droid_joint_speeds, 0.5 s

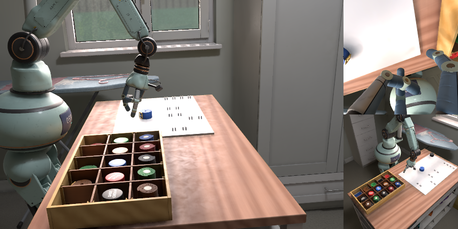R joints 5 33 115 -5 46 140, 359 -50 105, -32 -4 -95, -73 -62 27, 56, tips 0 28 103, 60 35 147, -9 5 147. Torso joints 314. Base. Camera 441 -1333 475, 6 95 -30, 100 -8 -4

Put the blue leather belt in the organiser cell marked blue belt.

[-0.62, 0.09, -0.20, -0.08, 0.11, -0.01, 0.61, 0.000, 0.000, 0.000, 0.000, 0.000, 0.000, 0.000, 0.000, 0.000, 0.000, 0.000, 0.000, 0.000]
